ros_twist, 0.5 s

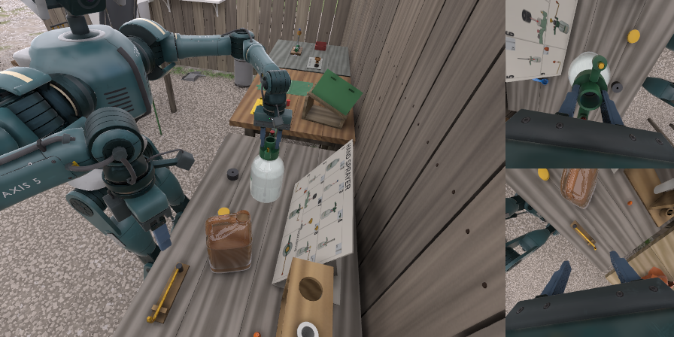R 358 -333 339, 0 1 -100, 86 -50 -1, 73. L 497 118 241, -1 -1 -100, -100 -8 1, 38. Base. Camera 594 -553 746, -16 72 -68, 97 25 3

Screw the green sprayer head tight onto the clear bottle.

right_twist: {linear: {x: 0.000, y: 0.000, z: 0.000}, angular: {x: 0.00, y: 0.00, z: 0.00}}
right_gripper: {position: 0.073}
left_twist: {linear: {x: 0.002, y: -0.001, z: -0.006}, angular: {x: -0.02, y: -0.02, z: -1.78}}
left_gripper: {position: 0.028}
cmd_vel: {linear: {x: 0.000, y: 0.000}, angular: {z: 0.000}}
